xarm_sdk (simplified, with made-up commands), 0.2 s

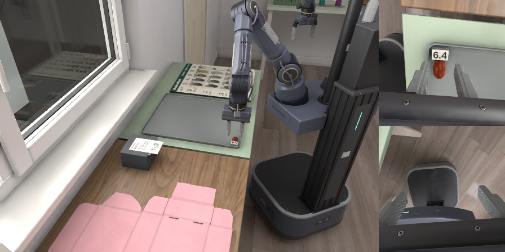R 360 -108 241, 0 0 -100, 0 -100 0, 110. L -102 537 63, 0 0 -100, 56 83 0, 38. Base. Camera -992 1068 815, 77 -29 -58, -35 -94 0
right.set_servo_cartesian([360.3, -108.0, 241.2, -180.0, 0.1, 0.0])
right.set_gripper_position(850)
left.set_servo_cartesian([-102.4, 537.1, 62.6, 180.0, 0.2, 146.1])
left.set_gripper_position(295)
base.move(0.0, 0.0, 0.0)

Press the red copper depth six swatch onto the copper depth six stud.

right.set_servo_cartesian([360.3, -108.1, 241.1, -180.0, 0.2, 0.0])
left.set_servo_cartesian([-112.1, 539.7, 60.9, 180.0, 0.3, 147.6])
